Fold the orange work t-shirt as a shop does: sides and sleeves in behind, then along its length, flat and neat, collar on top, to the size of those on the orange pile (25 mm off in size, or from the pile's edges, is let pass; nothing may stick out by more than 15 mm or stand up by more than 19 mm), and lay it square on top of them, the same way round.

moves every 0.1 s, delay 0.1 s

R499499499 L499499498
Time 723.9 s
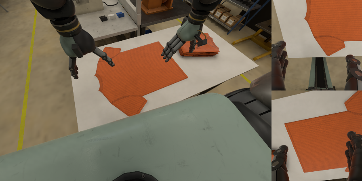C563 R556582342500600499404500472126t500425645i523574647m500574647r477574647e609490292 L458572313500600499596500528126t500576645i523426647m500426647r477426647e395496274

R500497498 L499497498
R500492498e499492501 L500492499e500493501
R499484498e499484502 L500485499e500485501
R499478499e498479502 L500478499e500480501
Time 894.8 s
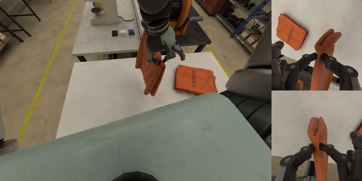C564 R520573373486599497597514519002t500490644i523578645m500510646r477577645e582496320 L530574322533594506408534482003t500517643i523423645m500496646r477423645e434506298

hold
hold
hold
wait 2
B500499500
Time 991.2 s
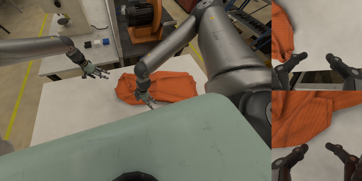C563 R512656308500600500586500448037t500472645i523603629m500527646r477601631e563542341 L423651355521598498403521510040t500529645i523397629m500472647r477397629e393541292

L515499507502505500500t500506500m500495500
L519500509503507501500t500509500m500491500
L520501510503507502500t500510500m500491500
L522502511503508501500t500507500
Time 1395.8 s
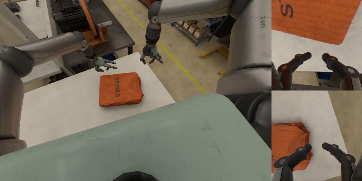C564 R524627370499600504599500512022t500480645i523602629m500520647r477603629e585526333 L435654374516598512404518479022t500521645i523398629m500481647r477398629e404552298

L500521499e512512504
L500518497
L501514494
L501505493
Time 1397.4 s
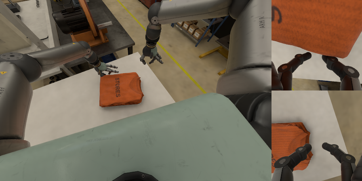C564 R524628370499600504599500512022t500480645i523602629m500520647r477603629e585527334 L437664373516598513404518479022t500521645i523398629m500481647r477398629e406558299

L534499507
L539500502
L532500497
L518499494
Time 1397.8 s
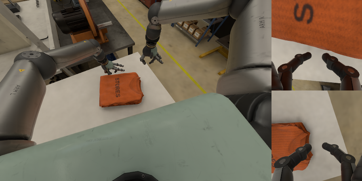C564 R524628370499600504599500512022t500480645i523602629m500520647r477603629e584527333 L451664376516598513404518479022t500521645i523398629m500481647r477398629e416560302

L505499492
L501499491
L500499491
L500499492
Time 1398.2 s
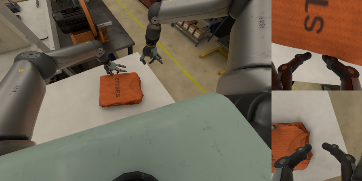C564 R524628370499600504599500512022t500480645i523602629m500520647r477603629e585527334 L455664374516598513404518479022t500521645i523398629m500481647r477398629e416560303

L500499494
L500499495
hold
hold
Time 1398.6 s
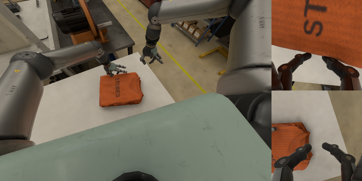C564 R524628370499600504599500512022t500480645i523602629m500520647r477603629e584527333 L455664372515598513404518479022t500521645i523398629m500481647r477398629e414560302

L501499502
L504499511
L512498516
L524498513
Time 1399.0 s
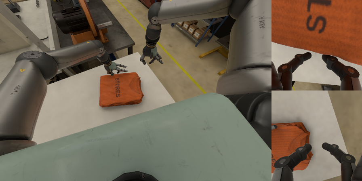C564 R524628370499600504599500512022t500480645i523602629m500520647r477603629e585527334 L456664375516598513404518479022t500521645i523398629m500481647r477398629e417561303

L533499507
L538500502
L531500497e526501504
L517499494
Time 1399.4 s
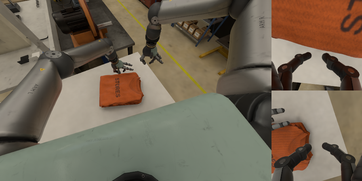C564 R524628370499600504599500512022t500480645i523602629m500520647r477603629e584527333 L470664378516598513404518479022t500521645i523398629m500481647r477398629e431562305

L505498493
L501499491
L500499491
L500499492
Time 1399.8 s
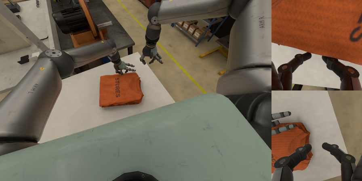C564 R524628370499600504599500512022t500480645i523602629m500520647r477603629e584527334 L473664375516598513404518479022t500521645i523398629m500481647r477398629e430561306

L500499493
L500499494
hold
hold
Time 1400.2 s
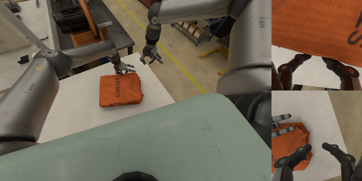C564 R524628370499600504599500512022t500480645i523602629m500520647r477603629e584527333 L473664374515598513404518479022t500521645i523398629m500481647r477398629e429561305

L499499500
L498499506
L498496510
L498493510
